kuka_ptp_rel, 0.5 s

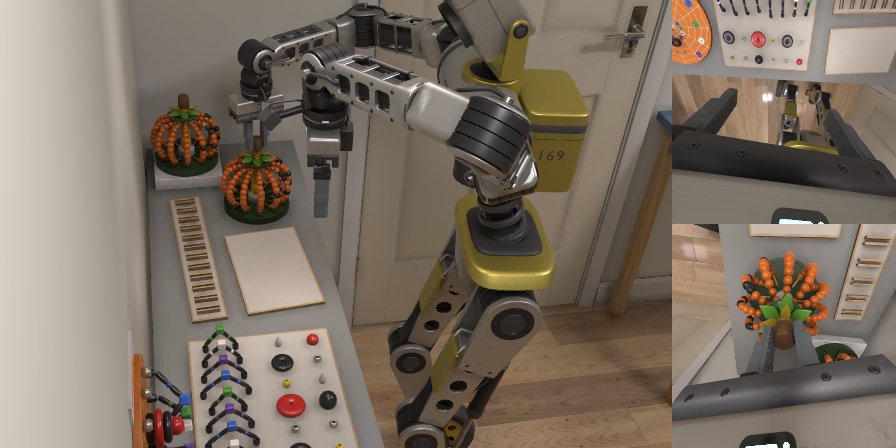R joints 69 55 -73 95 -103 90 -81, 465 -291 172, 0 -1 -100, 87 49 0, 24. L joints -22 132 44 119 130 -84 50, 336 224 408, 0 0 -100, 0 -100 0, 110. Torso joints 455. Base. Camera 373 1330 1160, -5 -80 -60, -100 2 5

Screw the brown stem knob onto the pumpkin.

R: PTP_REL {A1 -0.68, A2 -0.05, A3 -0.07, A4 -0.32, A5 -0.20, A6 -0.70, A7 1.60}
R: GRIP(0.0)
